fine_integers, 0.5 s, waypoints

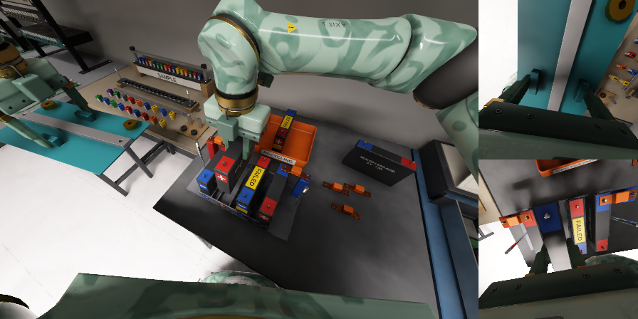R 405 27 171, 0 -1 -100, -38 -93 0, 34. L 422 420 207, 0 0 -100, 97 -24 0, 99. Base. Head 4 53. Camera 166 7 453, 60 4 -80, 7 -100 0
40474,2675,17068,30776,-6068,58,3387,42171,42025,20709,24766,19318,43,9938,0,0,0,681,9252

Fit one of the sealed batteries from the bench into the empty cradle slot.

40440,3174,13568,30799,-6158,-2,2333,42131,41880,20956,24783,19244,29,8937,1,-17,4,687,9245
